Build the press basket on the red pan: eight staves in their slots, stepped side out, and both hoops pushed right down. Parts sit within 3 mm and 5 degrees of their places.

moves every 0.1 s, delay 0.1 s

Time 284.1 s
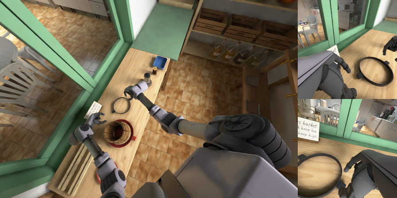C569 R456704334484595474422504562025t514519624i523574626m505543574r489540566l473538559e531644269 L413696287553581524554489417025t515481625i523426626m505457574r489460567l473462559e461646201 E459568

R502501500 L515521532
L510516520500500501500
L507510511
L503505503
L501502500500500500500
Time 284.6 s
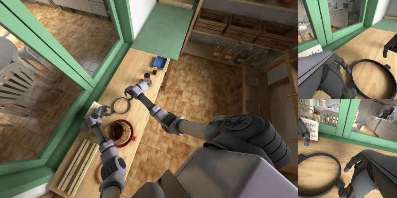C569 R456704334483595474422504563025t514519624i523574626m505543574r489540566l473538559e531645269 L420704302553582524554489417025t515481625i523426626m505457574r489460567l473462559e461640214 E459568

hold
hold
hold
hold
R500502501 L500502500
R500506501 L500505500
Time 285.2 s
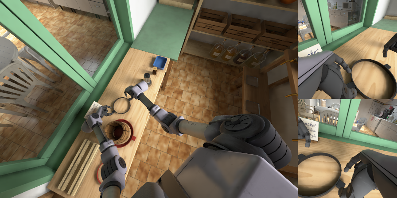C569 R456704334483595474422504563025t514519624i523574626m505543574r489540566l473538559e531645269 L420705302553582524554489417025t515481625i523426626m505457574r489460567l473462559e461640214 E459568

R500511500 L500510500
R500515500t501502500i500498500 L500515500t500497500i500503500
R500517501500499500500t501505500i500496500 L501517500i500502500
R500516501t501510499i499490498m500500499l500500499 L500516501500499500500t500489498i499510498m500500499r500500498l500500499
R500513501t500501500i500498500m500500501l500500501 L500513501t500498500i500502500m500499500r500500499l500500501
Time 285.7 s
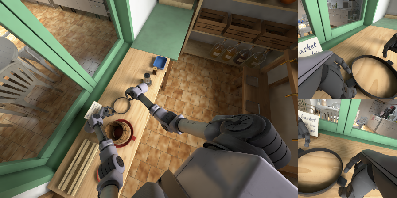C569 R456712335484595474422504562021t515522624i523571626m505543574r489540566l473538559e531644271 L420712302553582524554489417021t515479625i523428626m505457574r489460567l473462559e459639216 E459568

R500510499t500501500i500498500l500500501 L500510500t500495499i499505499m500500499l500500499
R500507499t500502501i500498501m500500501l500500501 L500507499t501484496i499515496m500500498r500500498l500500498
R499504500t500504500i500496500 L500504499t500499500i500501500m500500501r500500501l500500501
Rt500505500i500495500 L500502500t500501500i500499500m500500501l500500501
R500500500t500506500i500495500 Lt501485496i499514495m500500499r500500499l500499500
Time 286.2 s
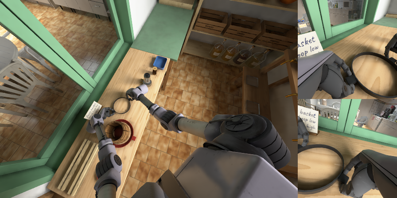C569 R456716335484595474422504562013t515526625i522565626m505543575r489540566l473538560e530643273 L420716302553582524555489417011t515472624i522436625m505456573r489460565l473463559e456637217 E459568

Rt500501500i500495500 Lt503469487i497530486m500500497r500500497l500500497
Rt500511497i499490496m500500499l500500499 Lt504463482i497535481m500500497
Rt502526490i498475488m500500497r500500498l500500497 Lm500500497r500500497l500500498
Rt504541480i497464478r500500497 Lt505464482i497536480m500500497r500500497l500500498
Rt505542479i497464478m500500497l500500497 Lm500500497l500500498
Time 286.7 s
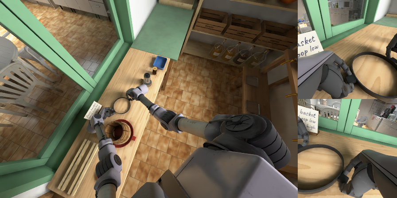C569 R456716335484595473422504562009t516528624i522561625m505543573r489540565l473538558e530643273 L420716302552582524555489417007t515468623i522437624m505456570r489460562l473462556e456637218 E459568

Ri497463477m500500497r500500497l500500498 Lm500500497r500500497l500500498
R500498500m500500497r500500497l500500498 L500498500m500500497l500499498
R500496500m500500497l500500498 L500496500
R500491500m500500497r500500497l500500498 L499491499m500500497r500499498l500499498
R499485500499499501500 L499485498500501499500
